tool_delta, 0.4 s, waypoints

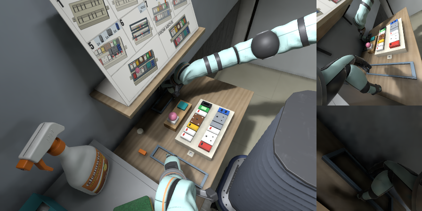R -42 658 566, 0 100 0, -82 0 57, 54, tips 13 5 105, 18 71 105, 3 72 105. L -22 548 154, 0 100 0, 19 0 -98, 51, tips 13 -7 105, 18 -71 106, 4 -70 105. Base. Camera 671, -11 79 61, 99 14 0

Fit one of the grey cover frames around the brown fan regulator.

R500500479491500500485t501521498i499485499m500492499 L500500500500500500499t500500500i500501500m500500500
